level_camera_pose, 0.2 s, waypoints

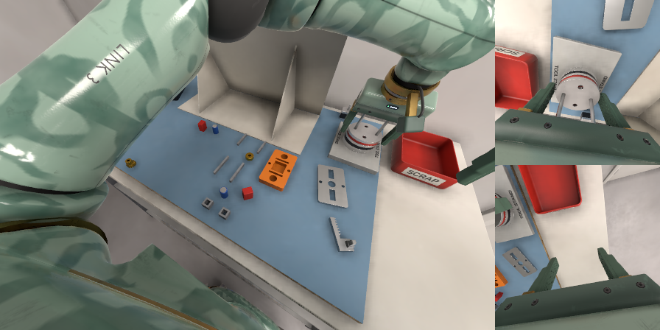R 369 205 119, 0 100 0, 87 0 -49, 74. L 285 267 308, 12 97 22, -86 -1 50, 82. Base. Head 30 52. Camera 328, 0 79 62, 100 0 0
R592551280500600500587500451074 L571567327512597522414499550082 B500500500 E500500

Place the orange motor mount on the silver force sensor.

R592551280501600500587500451075 L571562327513597522414500552082
